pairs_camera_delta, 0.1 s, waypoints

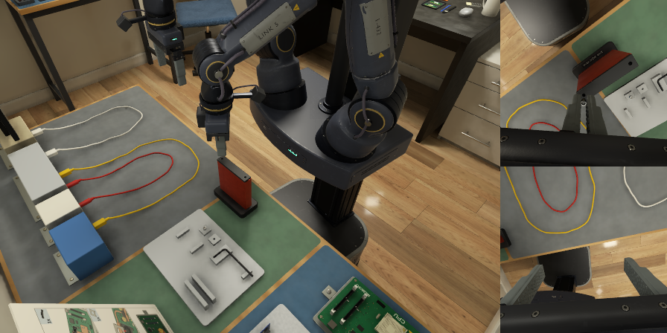R -208 -255 883, 1 69 72, -57 -59 57, 110. L -67 -42 789, 1 69 72, 3 72 -69, 7. Base. Camera 699, -1 -69 -72

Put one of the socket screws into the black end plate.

R: position x=+0 y=+0 z=+0 rotation rx=+0.0 ry=+0.0 rz=+0.0 | L: position x=+0 y=+8 z=+9 rotation rx=+0.0 ry=+0.7 rz=+0.8 grip=-7 | base forward=+0 left=+0 turn_left=+0.0
